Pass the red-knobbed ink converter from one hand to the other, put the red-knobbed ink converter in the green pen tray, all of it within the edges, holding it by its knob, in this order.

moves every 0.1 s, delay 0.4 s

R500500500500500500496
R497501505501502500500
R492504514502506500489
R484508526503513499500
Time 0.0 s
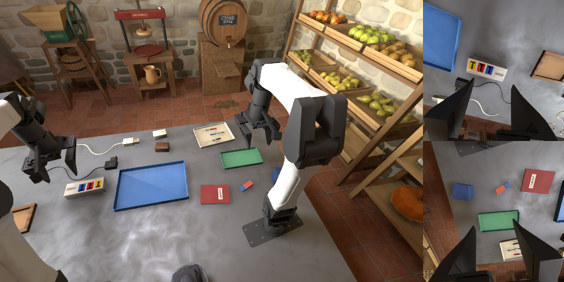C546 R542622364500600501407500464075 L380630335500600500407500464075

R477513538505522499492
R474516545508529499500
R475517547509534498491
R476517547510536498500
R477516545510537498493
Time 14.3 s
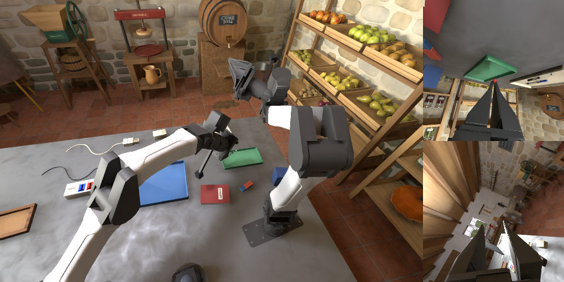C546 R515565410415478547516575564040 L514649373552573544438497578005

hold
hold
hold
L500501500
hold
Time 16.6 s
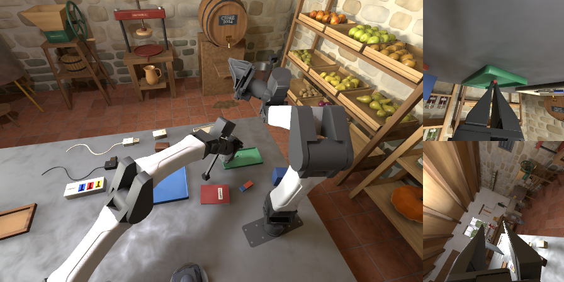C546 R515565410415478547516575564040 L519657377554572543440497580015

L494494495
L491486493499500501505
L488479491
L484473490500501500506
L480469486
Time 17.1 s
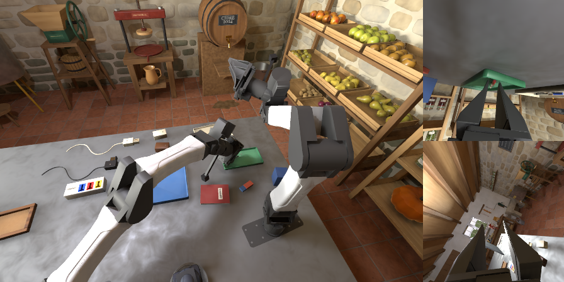C546 R515565410415478547516575564040 L518656376554573542440498580020

L477466482500500500503
L478468481
L481472483
L485480487
L489487491
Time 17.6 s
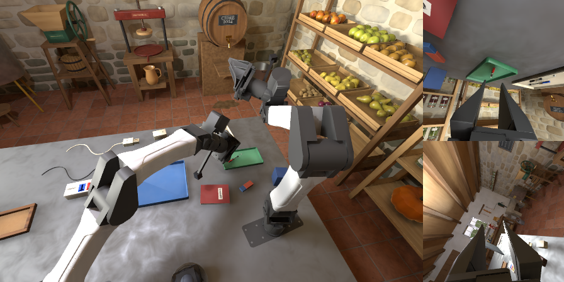C546 R515565410415478547516575564040 L511644371554573542440498580034

L494493495
hold
hold
hold
hold
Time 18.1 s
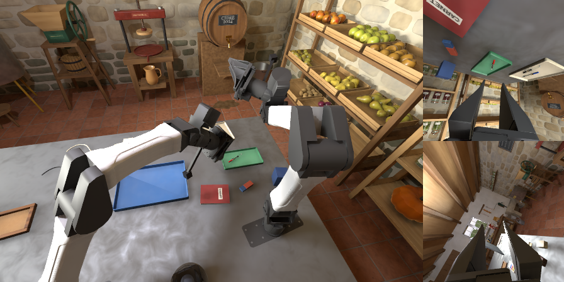C546 R515565410415478547516575564040 L505635365554573542440498580034

hold
hold
hold
hold
hold
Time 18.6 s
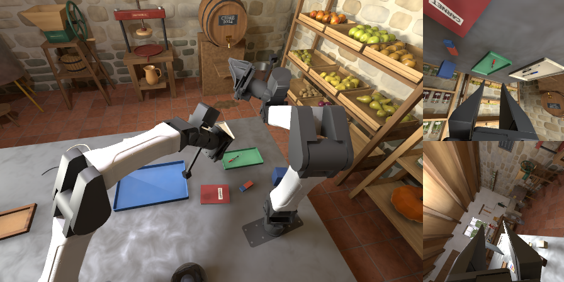C546 R515565410415478547516575564040 L505635365554573542440498580034

hold
hold
hold
hold
hold
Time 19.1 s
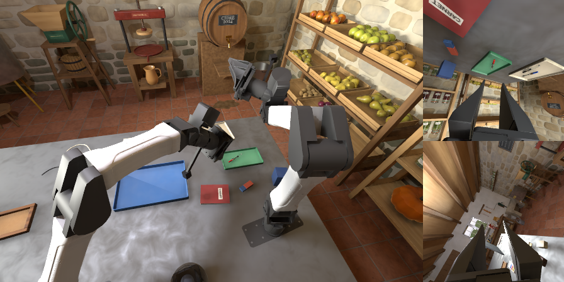C546 R515565410415478547516575564040 L505635365554573542440498580034

done
